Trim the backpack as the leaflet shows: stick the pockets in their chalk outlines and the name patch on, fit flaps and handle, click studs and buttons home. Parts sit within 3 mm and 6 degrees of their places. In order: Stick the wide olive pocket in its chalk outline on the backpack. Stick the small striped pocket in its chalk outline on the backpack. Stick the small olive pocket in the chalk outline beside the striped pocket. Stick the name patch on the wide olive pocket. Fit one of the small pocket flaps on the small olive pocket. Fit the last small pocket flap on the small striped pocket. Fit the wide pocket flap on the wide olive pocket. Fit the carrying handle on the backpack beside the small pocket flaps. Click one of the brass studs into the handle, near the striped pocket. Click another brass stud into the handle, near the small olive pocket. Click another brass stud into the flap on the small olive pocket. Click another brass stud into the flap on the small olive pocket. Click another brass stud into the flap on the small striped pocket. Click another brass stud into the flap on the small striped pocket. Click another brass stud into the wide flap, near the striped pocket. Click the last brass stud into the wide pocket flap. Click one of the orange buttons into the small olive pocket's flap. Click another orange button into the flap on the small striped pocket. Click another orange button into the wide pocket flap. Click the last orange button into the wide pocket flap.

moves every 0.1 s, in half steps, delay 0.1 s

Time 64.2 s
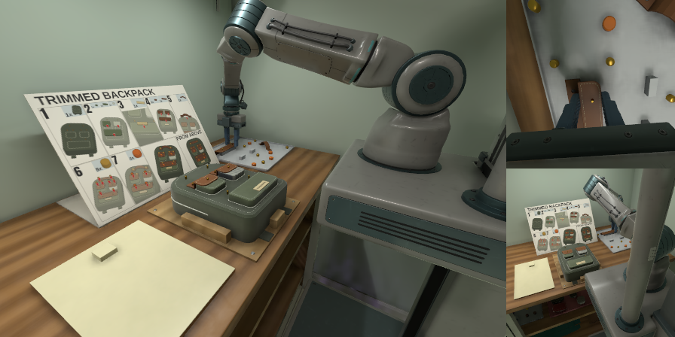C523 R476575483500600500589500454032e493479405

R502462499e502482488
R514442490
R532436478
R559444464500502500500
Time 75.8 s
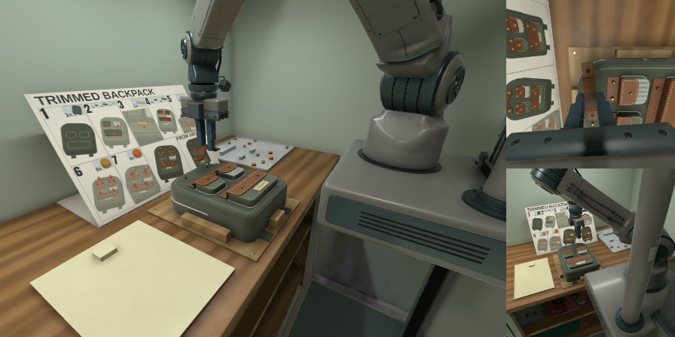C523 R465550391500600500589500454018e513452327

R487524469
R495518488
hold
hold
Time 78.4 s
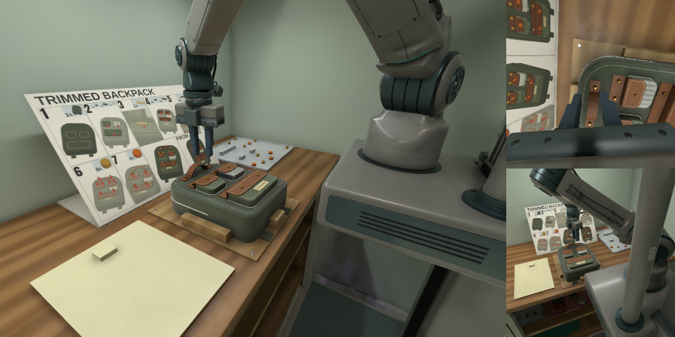C523 R466553396500600502598500480028e511450333

R519498560504438499494
R517498560504438499500e496478549
R517498560504438501500e497478549
R517498560504438501500e498476554
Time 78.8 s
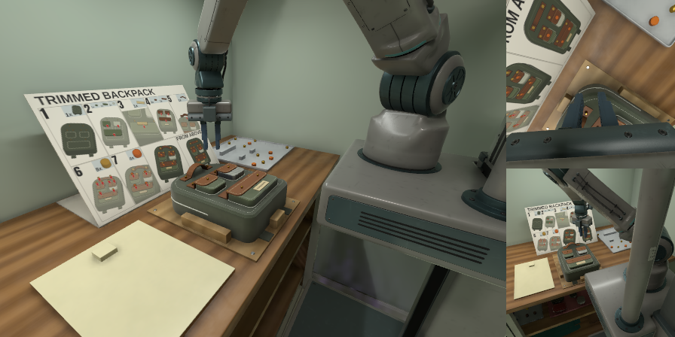C523 R469552409499600505597500526022e510445344

R517500560504438501500e501476559
R517502560503438503500e502476563
R518504558503438503500
R518506558503438503500
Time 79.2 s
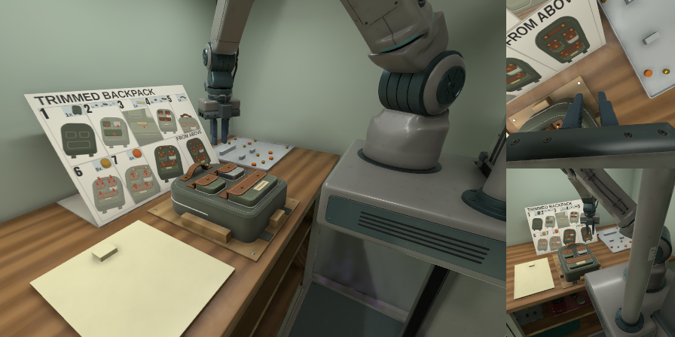C523 R473553421494600506576501566022e510439357

R516508557503438503500
R516510557503438503500
R516512557503438503500
R516514557501438504500e508496576
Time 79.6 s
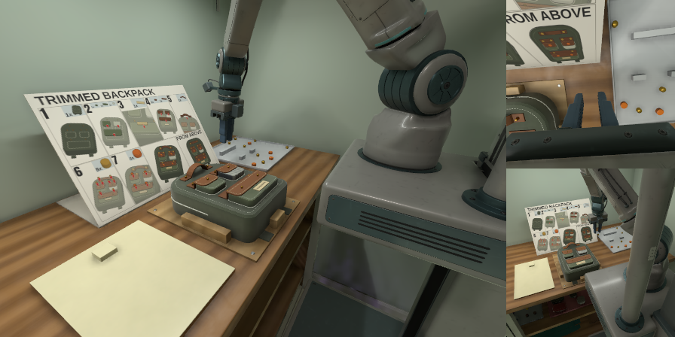C523 R477555433490599504539500592022e512436373

R514514557501438504500
R508516555501438504500
R500518554501438504500
R488520553499438504500
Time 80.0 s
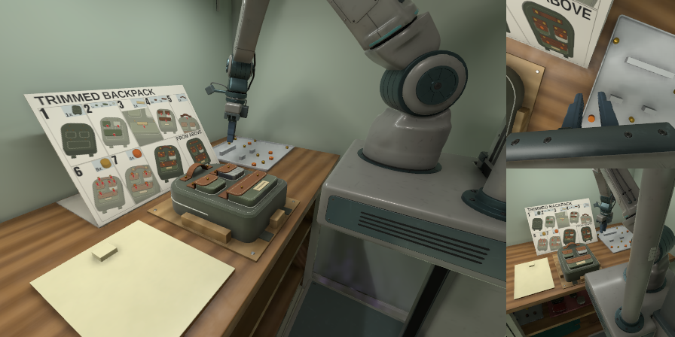C523 R479558445486599499495500600022e513438390

R475520547499438504500e490532562
R463520539498438506500e486536554
R455520530498438506500
R450518527499438504500
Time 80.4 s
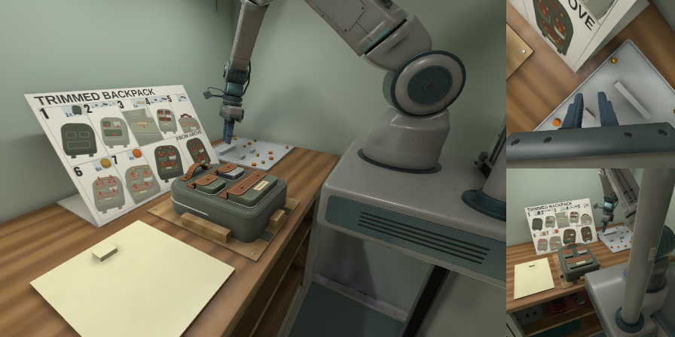C523 R471563453485598491451501587022e511445402

R447518522499438504500
R447520517499440504500
R451522516497444503500
R462526514497460503500
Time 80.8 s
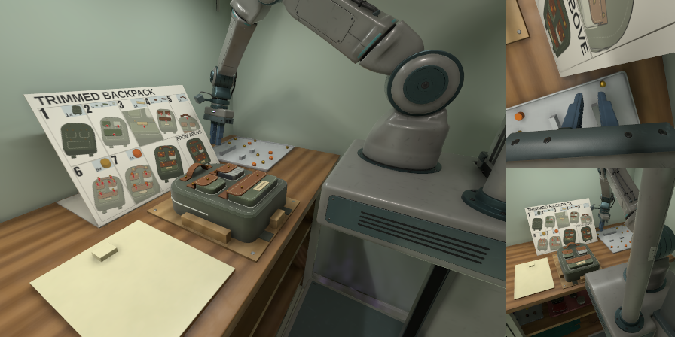C523 R461567458489598484418501558022e507455411

R474528509499480502500
R486518504e487522502
hold
hold
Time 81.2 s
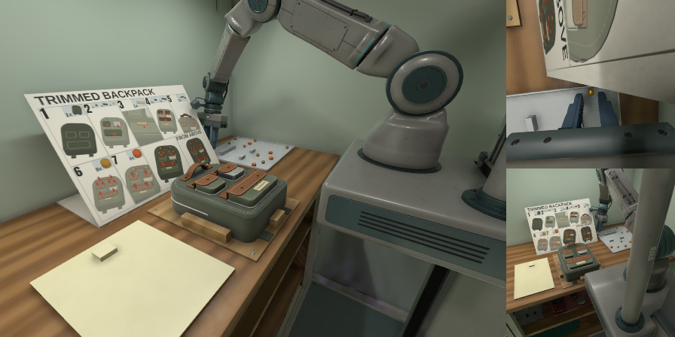C523 R457571459490598482413500550022e505460413

hold
hold
hold
R501510502
R503522505
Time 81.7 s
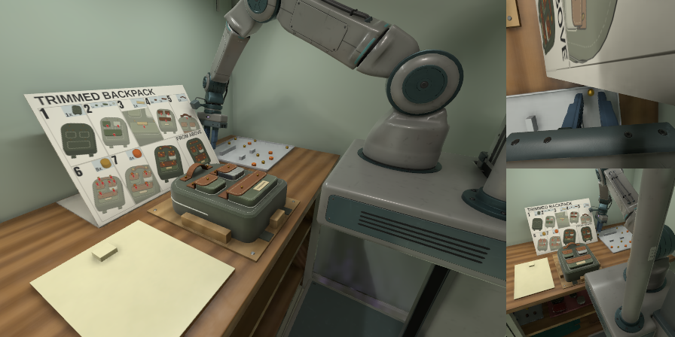C523 R457571459490598482414500550022e505461413

R503528505
R501526502
R500522500
R498516499
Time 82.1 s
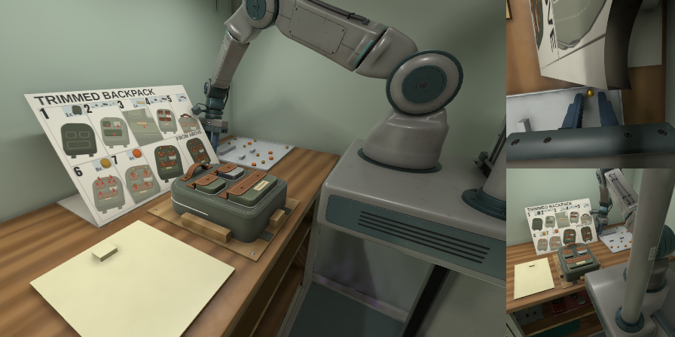C523 R457577460490598482414500550022e504464415

R499508498
R499504496
hold
hold
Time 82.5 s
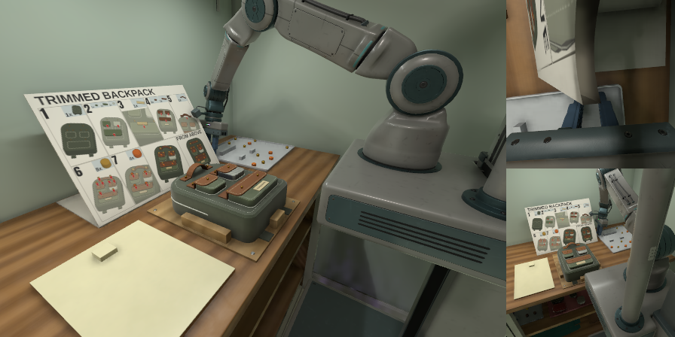C523 R457578459490598482414500550022e503465415

R500500500500500500478
hold
hold
hold
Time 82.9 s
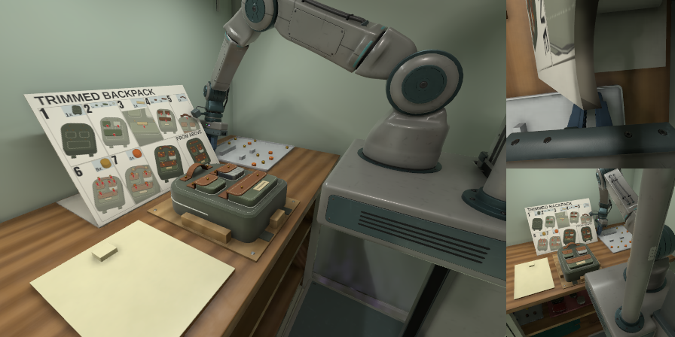C523 R457578459490598482414500550011e503465415

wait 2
R500482500
R504464499
R523448492
R545442484
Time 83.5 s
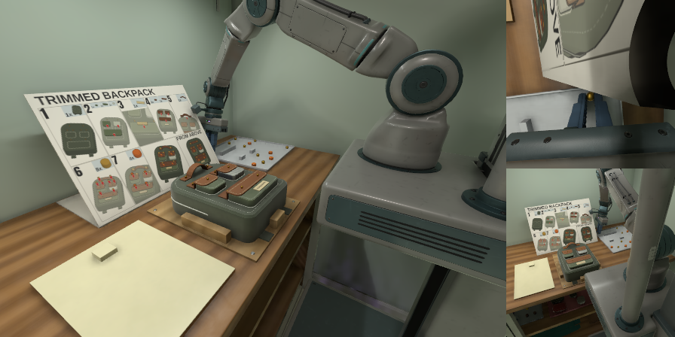C523 R459572459490598483414500550012e505459413

R569446473e538426472
R584454459e542424467
R570458434e543424457
R547458414e538430445
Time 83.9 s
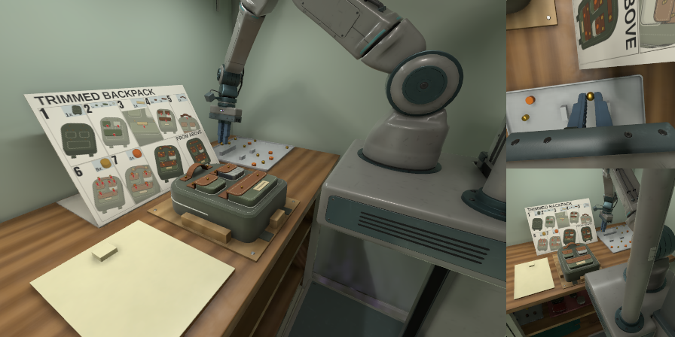C523 R474561450489598483414499551012e514443406

R516462398e528442435
R495464394e521454431
R483468392e517462432
R479472391e517468436
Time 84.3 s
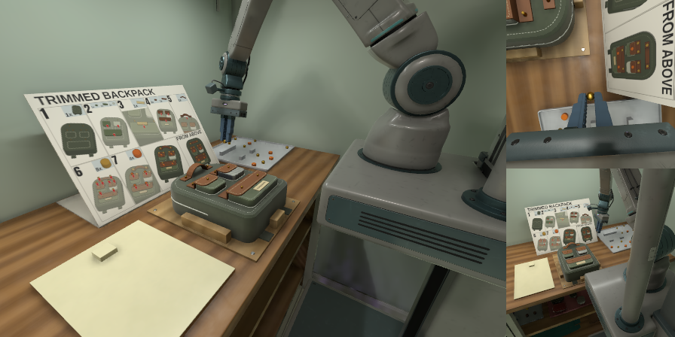C523 R474554428490598483414500551012e520432392

R478480389e516474440
R480488389e514480441
R480496394e508486446
R480504402
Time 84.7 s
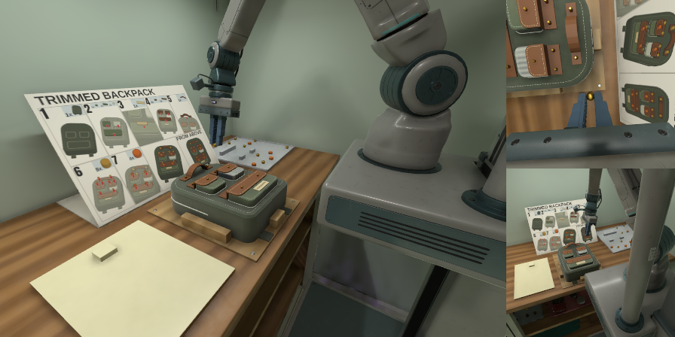C523 R470551405490598483414500550012e522428380

R485514426
R491518455
R498512480
hold
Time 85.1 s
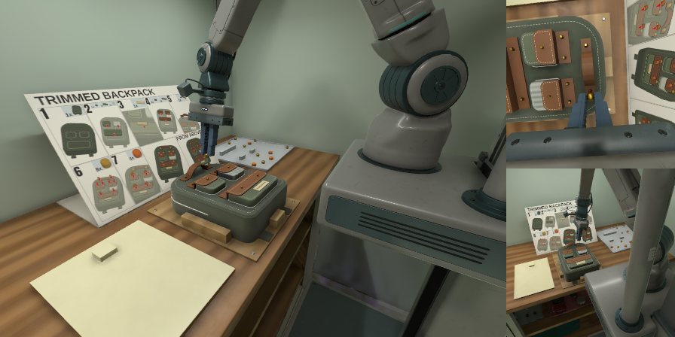C523 R467554394490598482414500550012e521428375

R500500500
R500500500
R500502500
R500512500
R501522502
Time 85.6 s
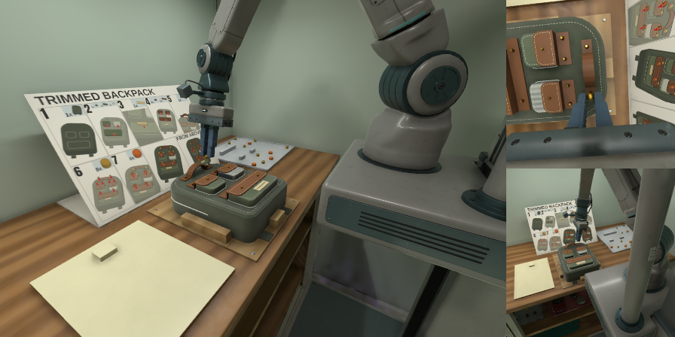C523 R467555394490598482414500550012e521429376

R499526502
R500522500
R500518500
R500514500
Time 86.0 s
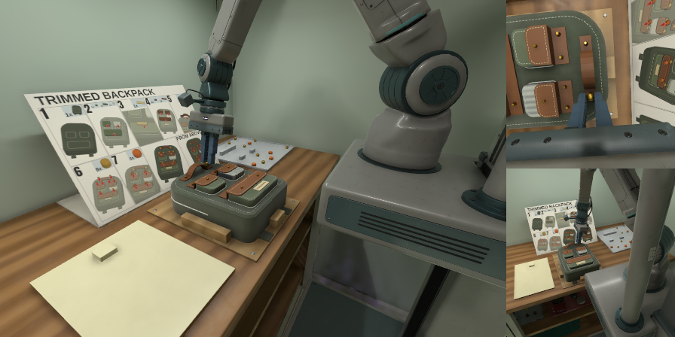C523 R467560394490598482414500550012e518431377

hold
hold
R500500500
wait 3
R500500500500500500510
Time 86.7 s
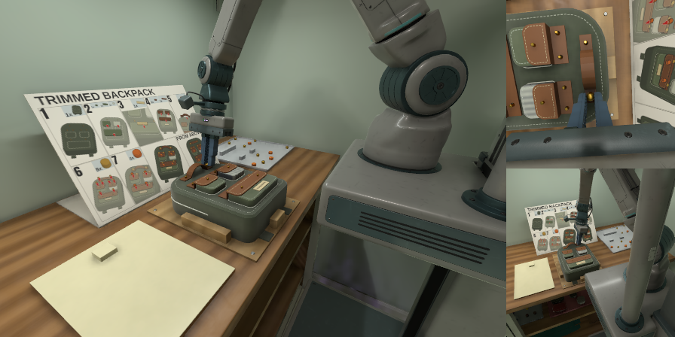C523 R467560394490598482414500550012e518431378

R500500500500500500507
hold
hold
hold
R500494500507500496500
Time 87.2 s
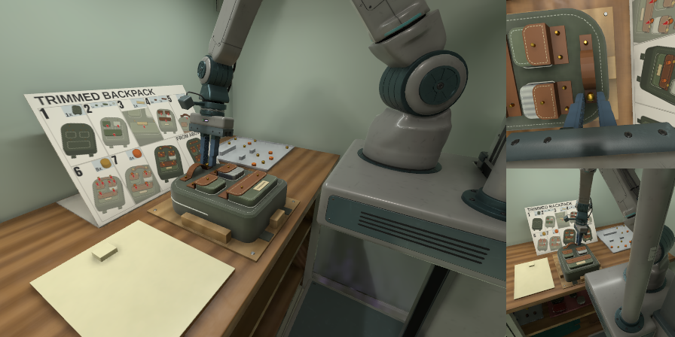C523 R467560394490598482414500550019e518431377

R500484500517500491500
R501486498525500487500
R500494500526500485500
R499500502518500489500
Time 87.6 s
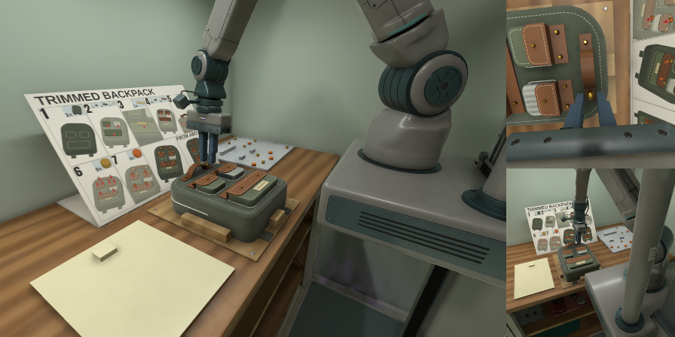C523 R468558394497600495414500550019e517432366

hold
hold
R500500500500500500482
hold
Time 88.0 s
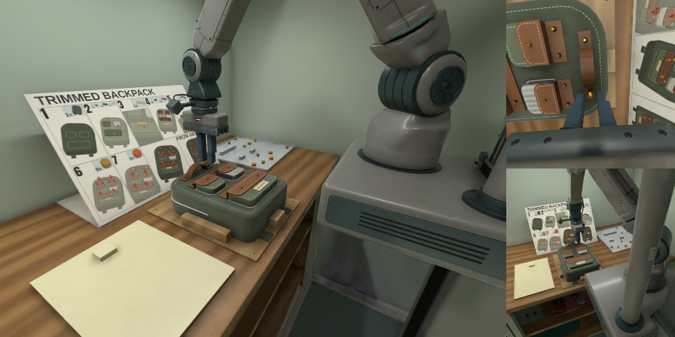C523 R467558394500600500414500551016e516433363

hold
hold
hold
R500504500
R502510501
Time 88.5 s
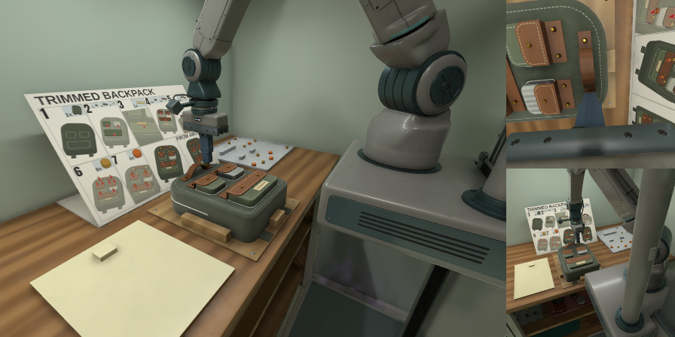C523 R467558394500600501414500551000e516433363

R502514501
R500518500
R500518500
hold
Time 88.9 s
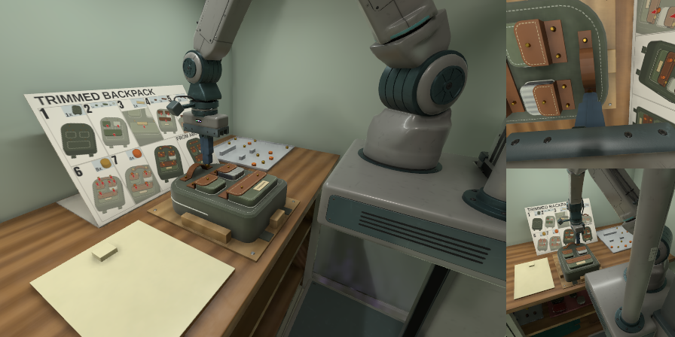C523 R467559394500600500414500550000e516433364

hold
R500494500
R501472502500502500500
R504450514499516502500
R510442528499532502500e528476496
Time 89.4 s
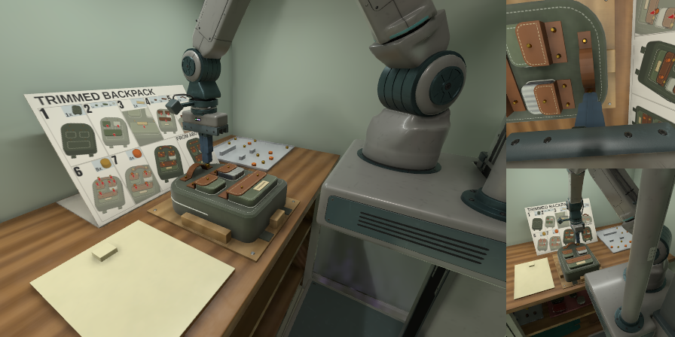C523 R467555394500600500414500552000e519431364

R515462553498548499500e512488502
R520488571498558499500
R523506582500562500500
R525512583500562500521
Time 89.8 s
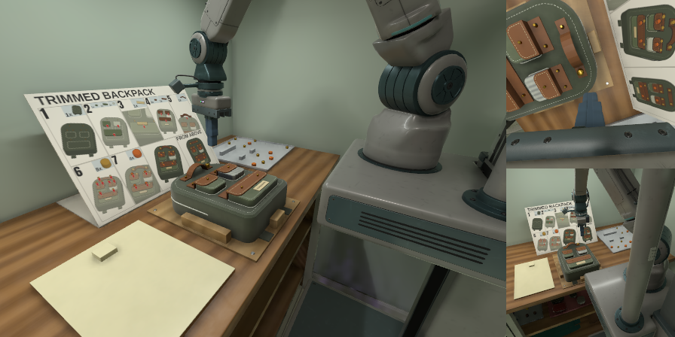C523 R471549406499600500439500579000e520430366

R524514580499562502500
R523514582499562502500
R523514582499562502500e475524528
R524514580499562502500
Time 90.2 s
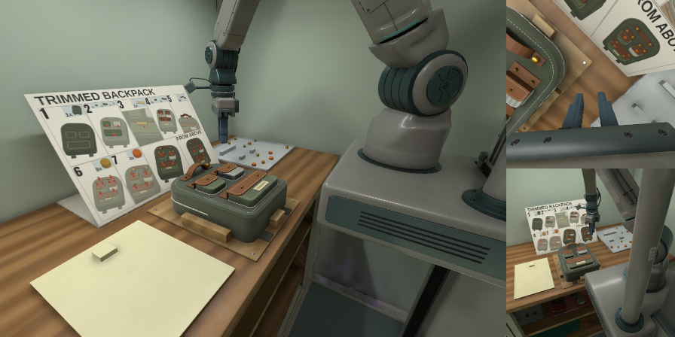C523 R476552423498600500480500598021e515434373

R524514580500562500500
R525514583502562501500
R523514582501562502500
R524514580501562502500e472534535
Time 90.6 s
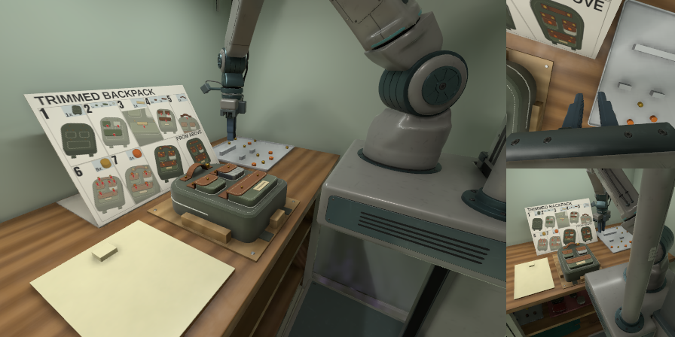C523 R481555441497600501525500597021e510439380

R525514583502562501500
R523516582500562500500
R523516582501562502500
R523514582501562502500
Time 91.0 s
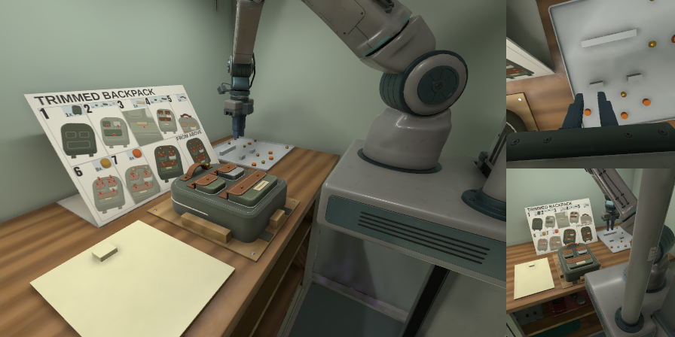C523 R486558458498600502566500575021e504447389

R521514582502562501500e478548544
R521514582502562501500e478552544
R523516582502562501500e483550547
R523514582502562501500e488550553
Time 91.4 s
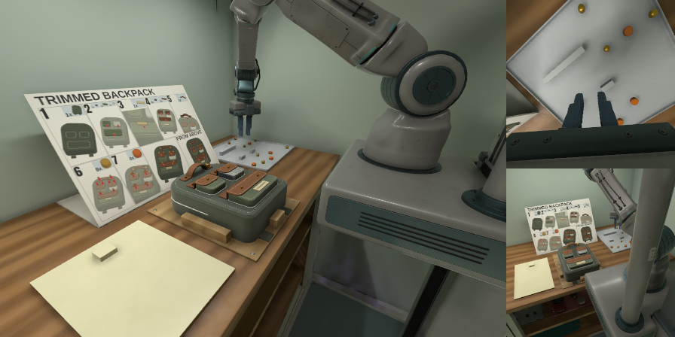C523 R491561475498600505592500538021e500458399

R523514582502562501500e491554556
R521514582502562501500e496554555
R521516582502562501500e500556556
R523516582502562501500e505556558
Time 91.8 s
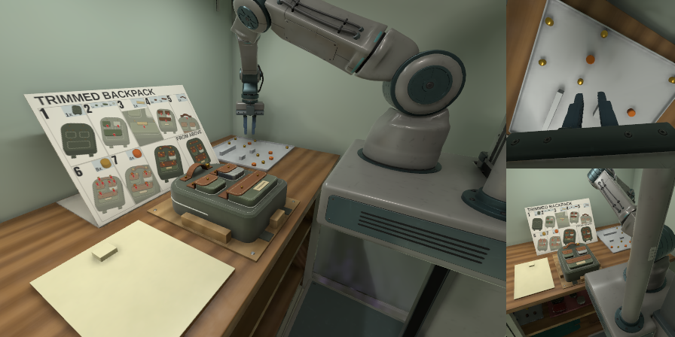C523 R496564492501600506600500494021e499469411

R522518580502560501500e511556560
R521520575502556499500e515556559
R517524555502538501500e513546546
R510526535502518501500e510532530
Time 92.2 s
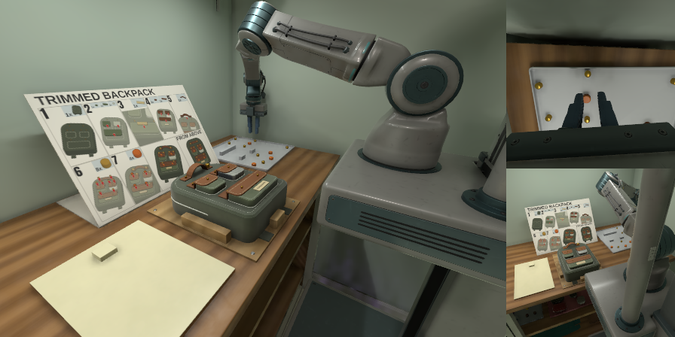C523 R500568509504600506588499453021e502481423

R504516514
hold
hold
hold
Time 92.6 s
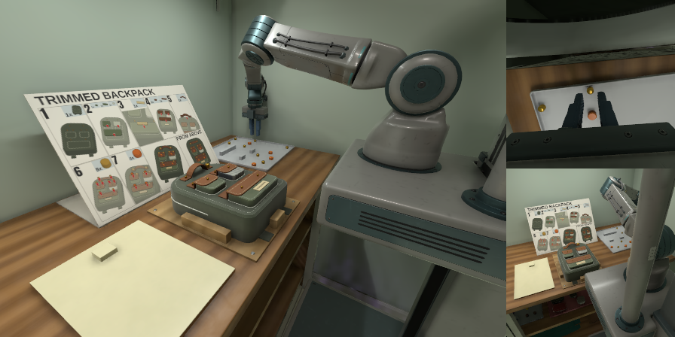C523 R501571512504600506586500450021e502483425

R498518499
R496534499
R499536498
R499526498
